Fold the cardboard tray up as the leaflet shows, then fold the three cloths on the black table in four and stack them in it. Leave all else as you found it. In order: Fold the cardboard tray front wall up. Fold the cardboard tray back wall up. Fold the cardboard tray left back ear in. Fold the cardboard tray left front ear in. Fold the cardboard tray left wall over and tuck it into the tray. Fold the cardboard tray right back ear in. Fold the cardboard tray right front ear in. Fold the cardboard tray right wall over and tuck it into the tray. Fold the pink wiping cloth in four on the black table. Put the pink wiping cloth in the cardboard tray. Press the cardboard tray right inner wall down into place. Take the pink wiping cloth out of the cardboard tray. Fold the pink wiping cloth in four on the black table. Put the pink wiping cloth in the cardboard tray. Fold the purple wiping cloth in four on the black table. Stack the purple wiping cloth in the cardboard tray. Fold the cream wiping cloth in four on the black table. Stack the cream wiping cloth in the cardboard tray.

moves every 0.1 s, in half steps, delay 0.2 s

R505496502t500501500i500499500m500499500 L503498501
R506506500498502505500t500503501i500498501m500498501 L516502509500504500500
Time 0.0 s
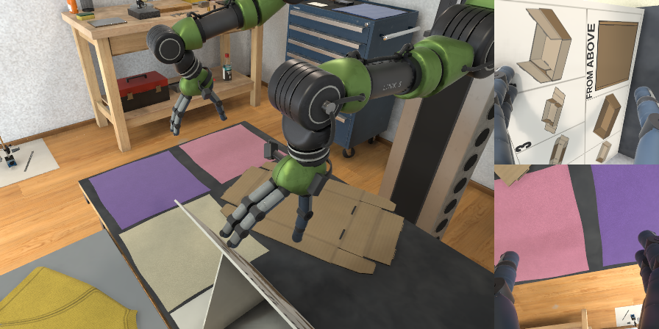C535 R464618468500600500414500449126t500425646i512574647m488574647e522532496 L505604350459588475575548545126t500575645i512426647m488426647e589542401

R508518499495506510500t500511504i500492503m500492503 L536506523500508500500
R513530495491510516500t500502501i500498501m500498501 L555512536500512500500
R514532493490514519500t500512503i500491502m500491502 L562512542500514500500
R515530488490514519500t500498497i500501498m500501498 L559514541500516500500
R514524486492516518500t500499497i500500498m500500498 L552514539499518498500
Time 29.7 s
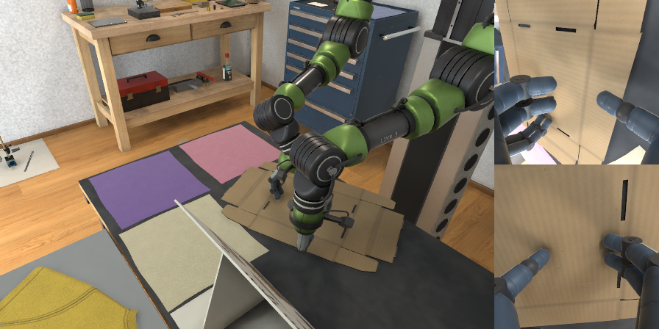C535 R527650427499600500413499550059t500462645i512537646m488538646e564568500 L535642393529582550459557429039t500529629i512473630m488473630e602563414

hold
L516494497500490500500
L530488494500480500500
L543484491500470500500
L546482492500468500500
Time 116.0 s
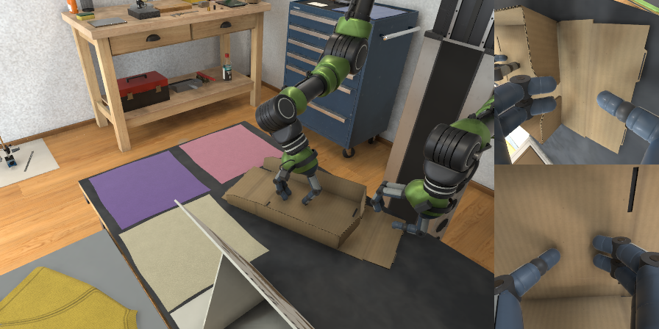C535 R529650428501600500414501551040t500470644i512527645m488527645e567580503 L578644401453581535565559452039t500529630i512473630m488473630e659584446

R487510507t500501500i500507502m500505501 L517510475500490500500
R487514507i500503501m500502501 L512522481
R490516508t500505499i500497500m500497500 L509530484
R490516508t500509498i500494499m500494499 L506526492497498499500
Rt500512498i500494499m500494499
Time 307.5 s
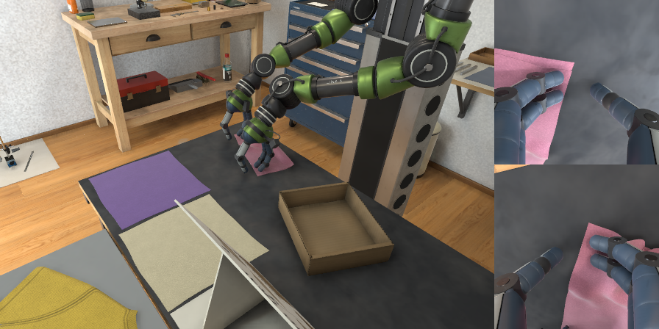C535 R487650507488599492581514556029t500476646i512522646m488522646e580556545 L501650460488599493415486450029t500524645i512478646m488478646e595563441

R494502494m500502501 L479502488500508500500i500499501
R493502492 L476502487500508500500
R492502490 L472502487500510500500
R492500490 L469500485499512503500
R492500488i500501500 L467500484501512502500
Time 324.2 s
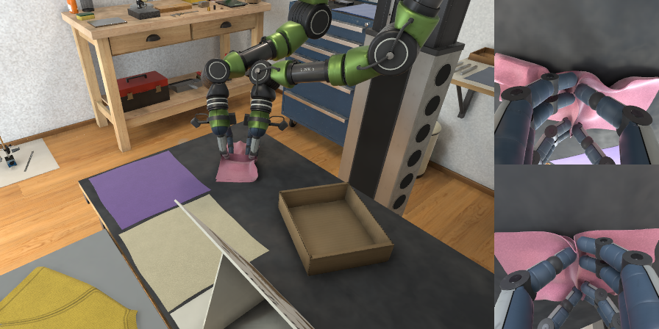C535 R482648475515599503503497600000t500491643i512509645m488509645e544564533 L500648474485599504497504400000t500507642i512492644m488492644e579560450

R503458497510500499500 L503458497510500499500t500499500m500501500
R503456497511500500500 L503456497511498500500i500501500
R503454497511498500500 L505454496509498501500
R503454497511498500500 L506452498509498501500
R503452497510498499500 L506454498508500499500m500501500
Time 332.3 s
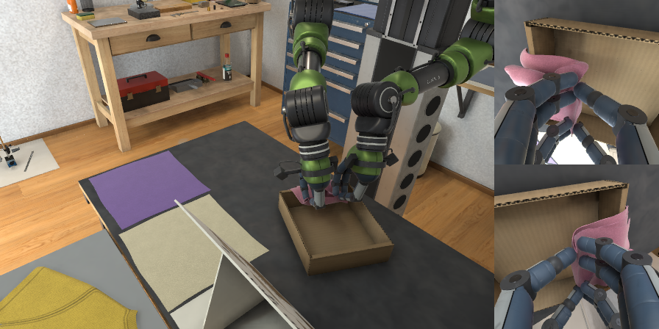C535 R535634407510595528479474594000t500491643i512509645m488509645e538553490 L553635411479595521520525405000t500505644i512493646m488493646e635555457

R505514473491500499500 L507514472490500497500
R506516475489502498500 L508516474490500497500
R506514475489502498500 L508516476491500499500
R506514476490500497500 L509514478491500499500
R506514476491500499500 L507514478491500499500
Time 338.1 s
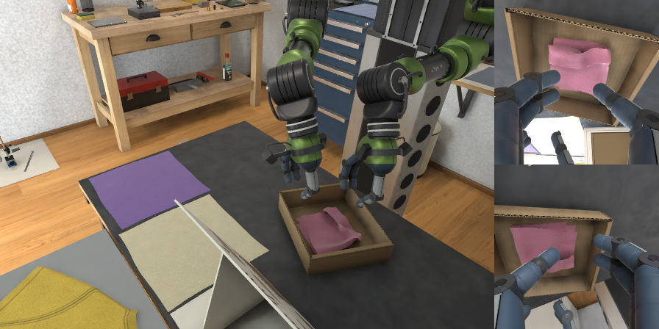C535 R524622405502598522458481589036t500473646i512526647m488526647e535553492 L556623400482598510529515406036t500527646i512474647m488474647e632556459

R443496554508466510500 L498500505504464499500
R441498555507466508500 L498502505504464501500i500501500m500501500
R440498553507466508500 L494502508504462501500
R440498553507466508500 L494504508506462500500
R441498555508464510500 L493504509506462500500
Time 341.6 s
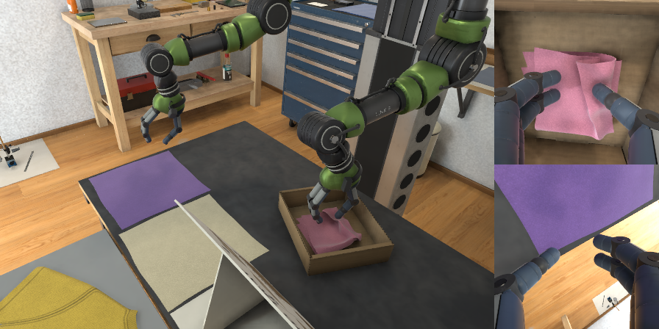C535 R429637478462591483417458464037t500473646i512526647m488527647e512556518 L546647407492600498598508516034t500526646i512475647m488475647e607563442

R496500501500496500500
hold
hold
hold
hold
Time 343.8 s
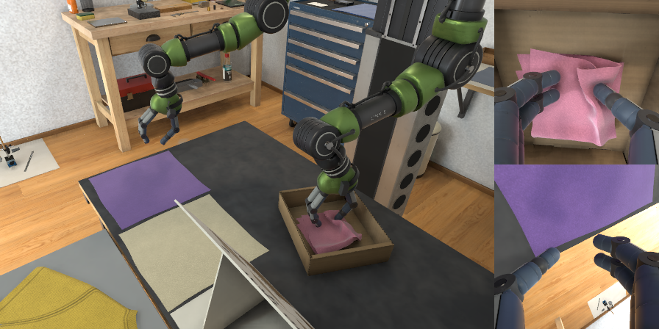C535 R428638479462591481419458460037t500473646i512526647m488527647e510556517 L546649407495600499599505516037t500528646i512474647m488474647e605563440

L500504500t500504500
L500504500
Lt500503500
Lt500506500i500497500m500497500
R504498499 Lt500506500
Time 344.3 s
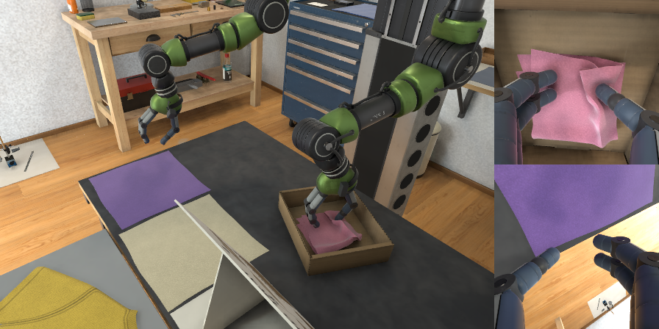C535 R428638479462591481419458460037t500473646i512526647m488527647e510556517 L545649407495600499599505516042t500530645i512471647m488470647e604563440

L500502500t500506500m500498499
Lt500505501
Lt500507501i500497500m500497500
Lt500507501
L503502501t500510500i500495500m500495500
hold
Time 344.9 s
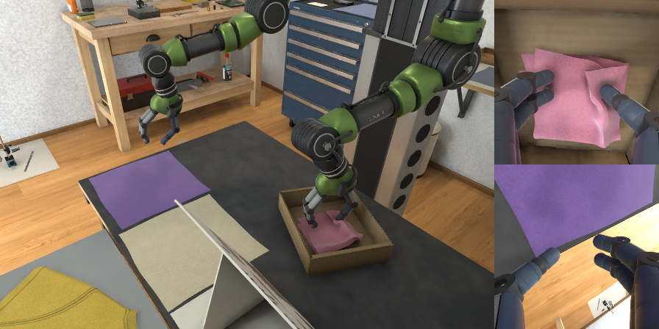C535 R428638479462591481419458460037t500473646i512526647m488527647e510556517 L545649407495600499599505516051t500535645i512467647m488467647e604563440

Lt500507500
L503502501500500500500m500499500
Lt500505501i500498500m500498500
Li500498500
L503504501t500505501i500497500m500497500
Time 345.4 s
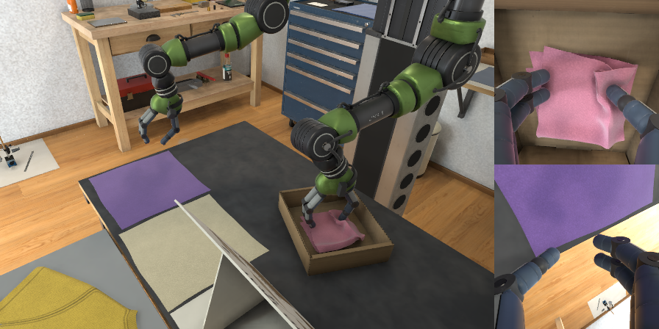C535 R428638479462591481419458460037t500473646i512526647m488527647e510556517 L545649407495600499599505516062t500542645i512463647m488463647e604563440

L503504501t500503500
L503502501
Lt500501500
hold
Lt500500501
Lt500499500
hold
Lt500499500
Lt500499500
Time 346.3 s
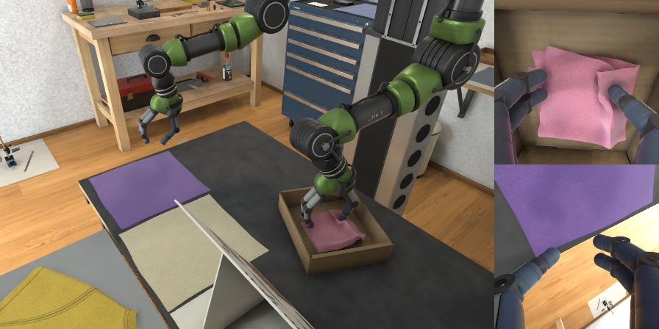C535 R428638479462591481419458460037t500473646i512526647m488527647e510556517 L545649407496600499599504516066t500543645i512460647m488460647e603563439

L503498501t500498500i500502500m500502500
L503492501499500503500t500493500i500505500m500505500
L503486501t500498500i500501500m500501500
L503484501499502504500t500499500
L503486501t500498500i500502500m500501500
L506492504501500502500t500498500i500501500m500501500
L512496509t500499500
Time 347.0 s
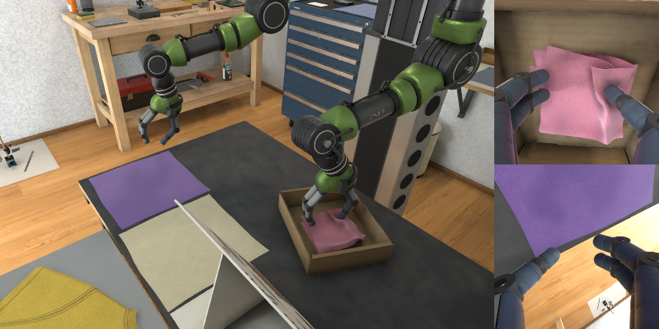C535 R428638479462591481419458460037t500473646i512526647m488527647e510556517 L545647407494600499599506516060t500540645i512462647m488462647e605563440

L515498514t500495499i500504499m500504499
L519498517500498500500t500497500i500504500m500503500
L519498519t500495500i500505500m500505500
L519498517499498498500i500503500m500503500
L517500513i500503500
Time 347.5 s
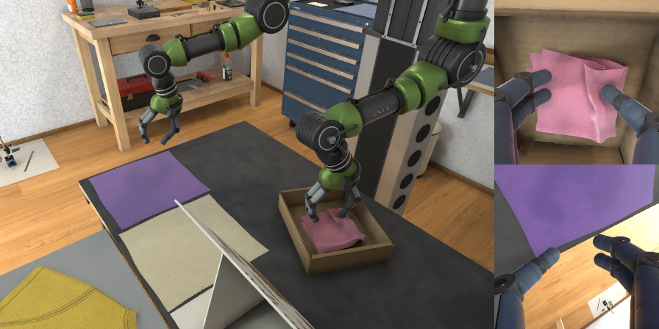C535 R428638479462591481419458460037t500473646i512526647m488527647e510556517 L547646409494600499599506516053t500535645i512466646m488465646e607563441

L512502509t500497500m500502500
L506504504501500497500t500492499i500506499m500506500
L503508503t500499500i500501500m500501500
L501514502501500496500t500494499i500505499m500505499
L501514502t500502501i500499501m500500501
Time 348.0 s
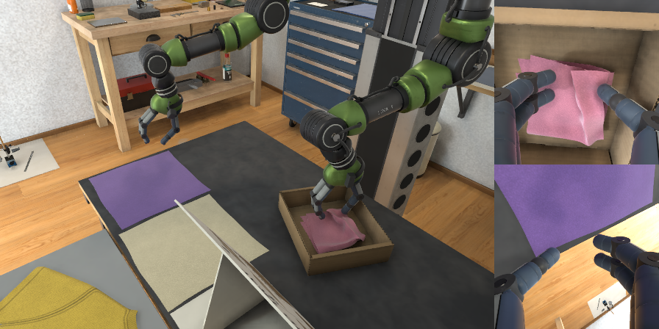C535 R428638479462591481419458460037t500473646i512526647m488527647e510556517 L550647411495600499598505517043t500530645i512470646m488469646e610563443

L500508500m500500501
hold
Li500499500
hold
hold
hold
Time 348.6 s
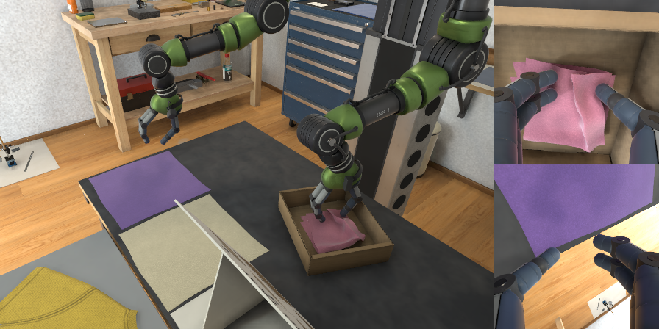C535 R428638479462591481419458460037t500473646i512526647m488527647e510556517 L549649411497600499599503517042t500530646i512471647m488471647e608563442

hold
L503500501
L503504501
L503506501
L500506500
L500506500
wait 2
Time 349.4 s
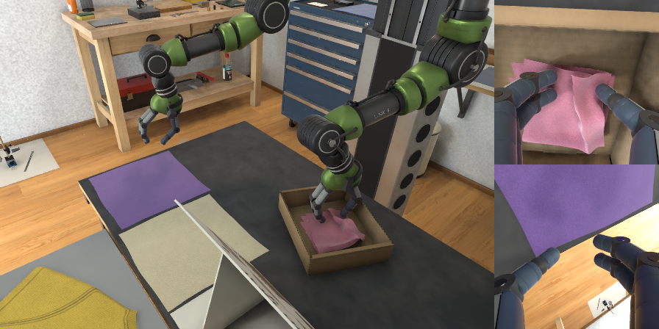C535 R428638479462591481419458460037t500473646i512526647m488527647e510556517 L549649411497600499599503517042t500530646i512471647m488471647e608563442

hold
hold
hold
Lm500500499
hold
Lt500501500
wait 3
L503504501503500501500
L502504499507500502500m500500501
L502506499509500501500
L502504499509500501500
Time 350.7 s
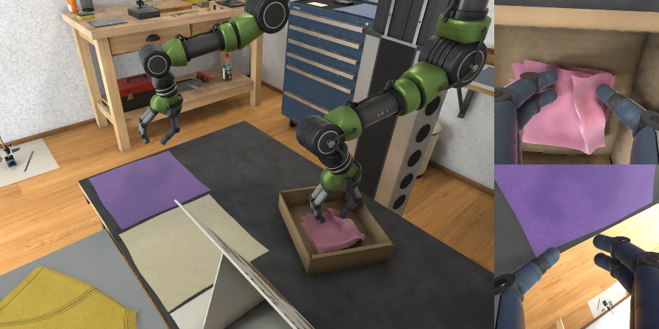C535 R428638479462591481419458460037t500473646i512526647m488527647e510556517 L549650411498600500599502517042t500530645i512471647m488471646e608563441

Lt500502501i500498500m500498500
L500506500i500497500m500497500
L498504501t500504501i500495500m500495500
Lt500505501
L498504501t500507501i500495500m500493501
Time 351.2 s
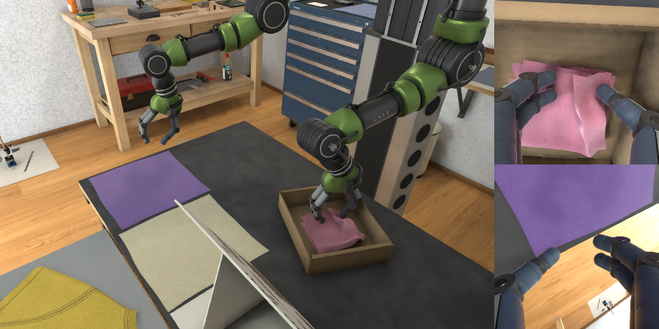C535 R428638479462591481419458460037t500473646i512526647m488527647e510556517 L549650411497600504599502517043t500530645i512470647m488471646e606563441

L498506501i500498500
L498506501t500507500m500494500
Lm500495500
L501504502
hold
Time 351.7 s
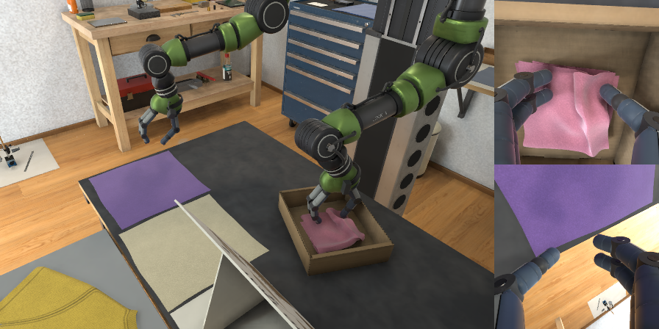C535 R428638479462591481419458460037t500473646i512526647m488527647e510556517 L548650411498600504599502517052t500535645i512466646m488466646e605563441

Lt500502500i500501500m500498500
Lt500495500i500504500m500504500
Lt500489498i500508499m500508499
Lt500486497i500510498m500511499
Lt500489498
Lt500495500i500505500
hold
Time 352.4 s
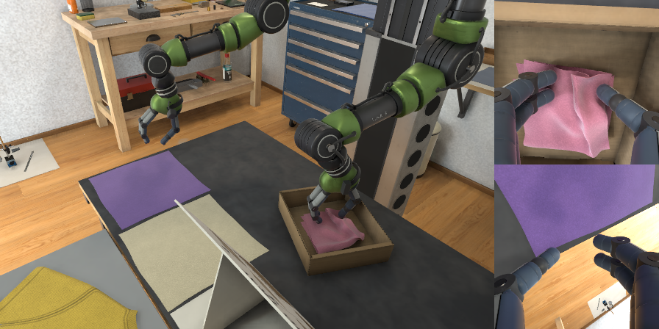C535 R428638479462591481419458460037t500473646i512526647m488527647e510556517 L548650411497600504599502517040t500528644i512472646m488470645e605563441

Lt500501502i500501501m500502501
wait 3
Lt500504501i500497501m500499501
Lt500507501i500494501m500496501
Lt500507501
Lt500507501m500496500
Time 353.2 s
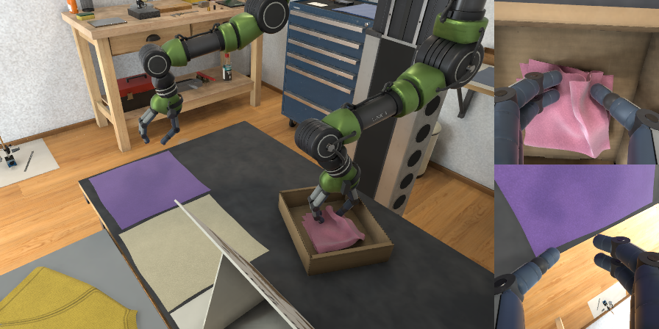C535 R428638479462591481419458460037t500473646i512526647m488527647e510556517 L548650411497600504599502517032t500524645i512475646m488474646e605563441

Lt500506501m500495501
Lt500506501
Lt500508501i500497500m500494501
Lt500509501i500496500m500493501
Li500497500m500492501
Lt500507500m500493500
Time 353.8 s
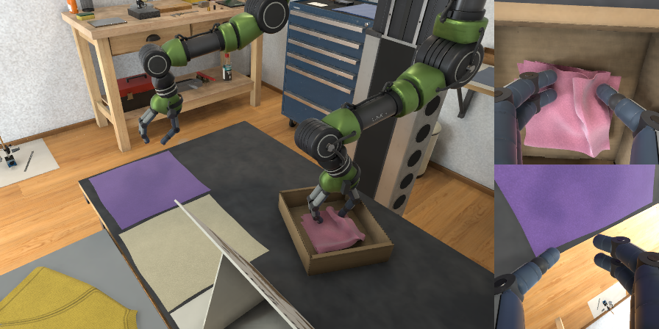C535 R428638479462591481419458460037t500473646i512526647m488527647e510556517 L548650411497600504599502517044t500531645i512470647m488470647e605563441

Lt500508500i500497500m500492500
Lm500493500
Lt500508500i500495500m500491500
L500504500t500507500m500492500
L498504501502500499500t500509500i500495500m500491500
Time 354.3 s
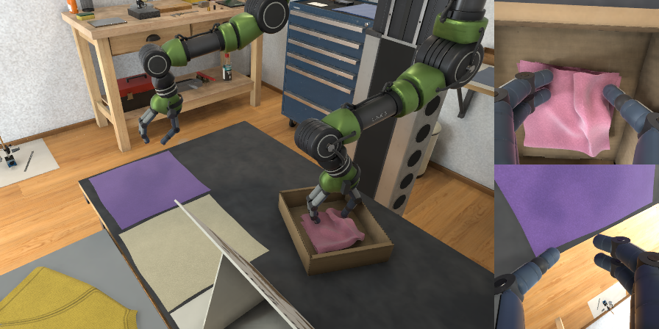C535 R428638479462591481419458460037t500473646i512526647m488527647e510556517 L548650411497600504599502517056t500538645i512466647m488464646e605563441

L496504499i500496500m500492500
Lt500509500i500494500m500491500
L496502499i500495500
L496502499t500509500i500492500m500491500
L494502500i500495500
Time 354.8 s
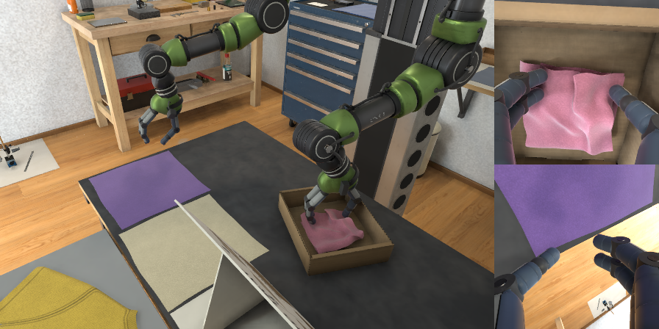C535 R428638479462591481419458460037t500473646i512526647m488527647e510556517 L547650411497600505599502517072t500546645i512460647m488455646e604563440

L494502500i500497500
L496502501499500498500t500496501i500504500m500503501
Lt500484499i500512499m500513500
Lt500471497i500521498m500523499
Lt500467494i500523496m500527497
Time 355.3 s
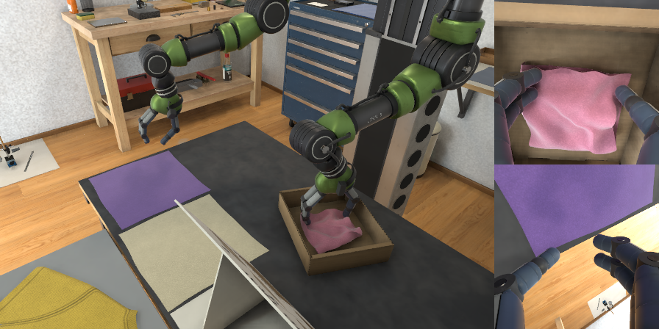C535 R428638479462591481419458460037t500473646i512526647m488527647e510556517 L546650410498600505599501517081t500551645i512456647m488450646e603564439

L503498501497502503500i500519497m500523497
L504490501491502505500t500488498i500513498m500515498
L503480501489504510500t500499502i500506501m500507501
L503474501492504513500t500503503i500502502m500502502
L503472501495506517500t500504503
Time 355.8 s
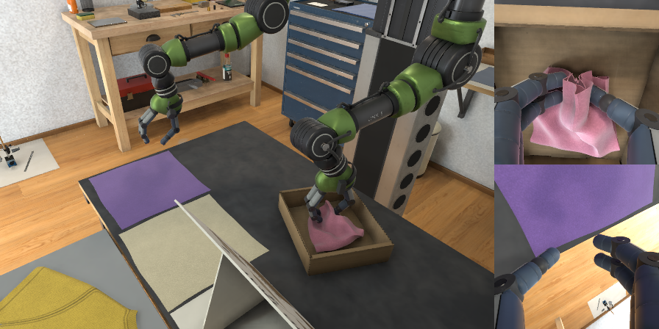C535 R428638479462591481419458460037t500473646i512526647m488527647e510556517 L546649410497600502599503516018t500516641i512483643m488480644e604563440

L503472501497506516500
L503480501i500500501
Lt500501501
L502496499t500501501m500499501
L502498499501500502500t500509501i500489501m500491501
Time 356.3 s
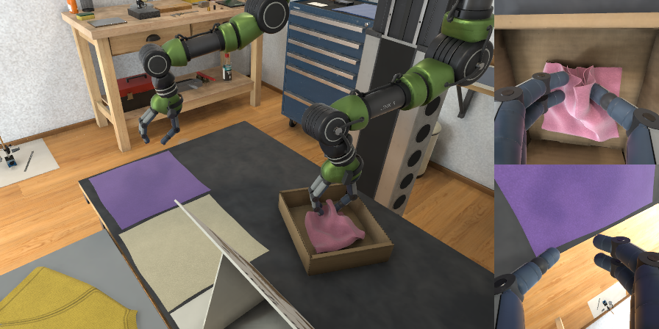C535 R428638479462591481419458460037t500473646i512526647m488527647e510556517 L546644411487599499598513512021t500520644i512483646m488480646e612563443

Lt500517501i500480501m500483501
Lt500524500i500473500m500477500
Lm500481500
Lt500511500
Li500495500m500495500
